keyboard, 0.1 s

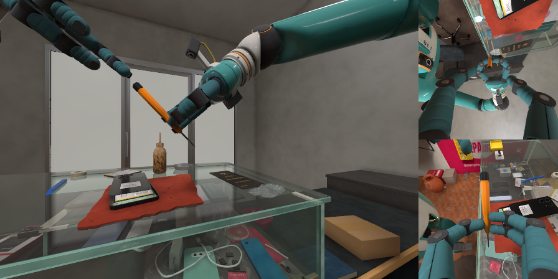R -62 -21 213, -70 67 -26, -35 1 94, 5, tips 0 -13 129, 12 9 131, -12 9 130. L -139 -109 185, 75 64 17, -10 -15 98, 68, tips 0 42 146, 12 -28 152, -12 -58 147. Base. Head -22 0. Camera 112, 0 0 100, 100 0 0

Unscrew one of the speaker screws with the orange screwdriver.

R> x5 L> d2 f2 w1 k6 q3 j1
